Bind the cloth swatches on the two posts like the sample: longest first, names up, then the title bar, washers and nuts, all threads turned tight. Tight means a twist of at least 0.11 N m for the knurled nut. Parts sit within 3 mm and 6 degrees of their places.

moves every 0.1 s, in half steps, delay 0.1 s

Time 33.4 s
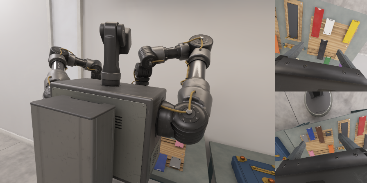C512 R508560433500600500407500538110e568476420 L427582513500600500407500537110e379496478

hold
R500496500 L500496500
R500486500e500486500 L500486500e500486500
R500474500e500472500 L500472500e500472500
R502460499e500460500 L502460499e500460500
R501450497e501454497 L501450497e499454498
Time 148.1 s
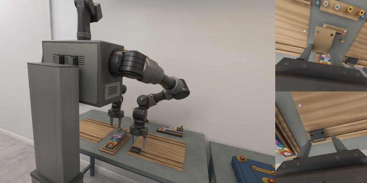C512 R509628463500600501593500463068e565531465 L471618502500600500593500463057e434522538

L528506476
L512512489
L503512498
hold
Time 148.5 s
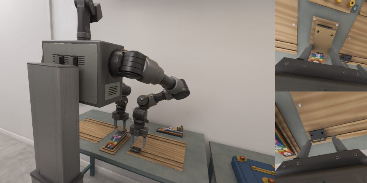C512 R509628463500600501593500463068e565531465 L476620497500600500593500463057e437524535

hold
hold
L500498500504500499500
L498496501506500498500
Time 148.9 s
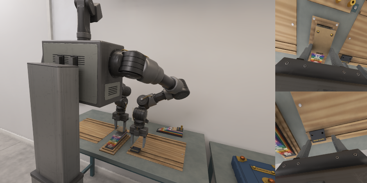C512 R509628463500600501593500463068e565531465 L476620497500600500593500463057e437524535

L500496500508500497500
R497502499 L500498500508502497500
R489512502 L499502498
R483526504 L497506499503500501500
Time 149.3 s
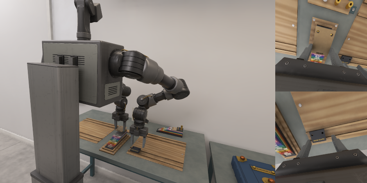C512 R509629463500600501593500463068e564532465 L476620497502600505593500463057e439524534

R483536504 L498510501
R489538502 L500514500
R493528500500502500500 L500518500
R497518499 L500520500
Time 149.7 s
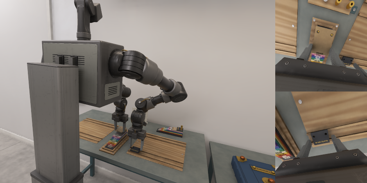C512 R506635464500600500593500463068e562537465 L476622497502600506593500463057e439525533

R500508500500500500500 L500520500
L499518498
hold
L500504500
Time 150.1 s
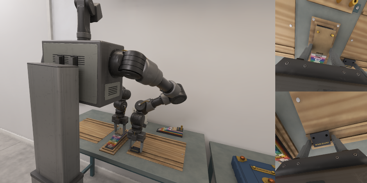C512 R506637464500600500593500463068e562538464 L476626497502600506593501463057e438528532

hold
R499500498500500500479 L500500500500500500511
hold
hold
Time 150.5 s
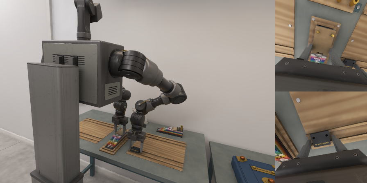C512 R506637463500600500593500462063e562539464 L476626497502600506593500463068e438528532

hold
hold
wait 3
L487482506494500502500
R499498503 L473464514488500503500
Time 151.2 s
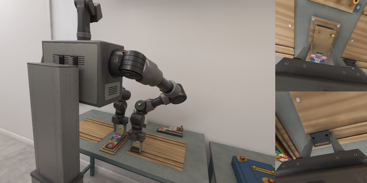C512 R506637463500600500593500463057e562539464 L476626497502600505593500463068e438528533

R491482511 L456442528
R481462525 L443432534
R467440540 L428436547
R457428551 L418454551
